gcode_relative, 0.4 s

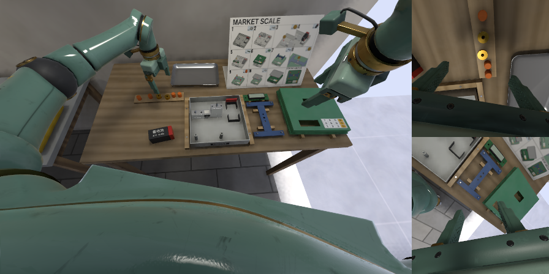R 425 -209 310, 34 0 -94, 88 -34 32, 62. L 579 299 123, 0 -3 -100, 99 -10 1, 110. Base. Camera 123 12 566, 44 8 -90, 19 -98 0

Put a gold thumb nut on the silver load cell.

T2 G91 G1 X2.7 Y6.1 Z1.6 A1.7 B-0.1 C1.2 S110.0
